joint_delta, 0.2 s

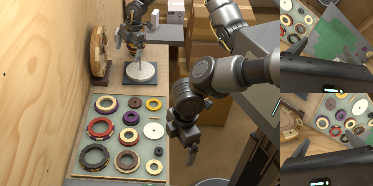R joints -10 129 -7 122 -41 14 111, 415 -506 336, 24 2 -97, -38 92 -7, 110. L joints 146 0 -136 110 -30 39 -161, 454 59 396, 0 0 -100, 0 100 0, 110. Torso joints 915. Base. Camera 741 461 1091, -26 -66 -70, -93 37 0

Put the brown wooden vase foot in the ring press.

R549458426507536430346500 B500500500
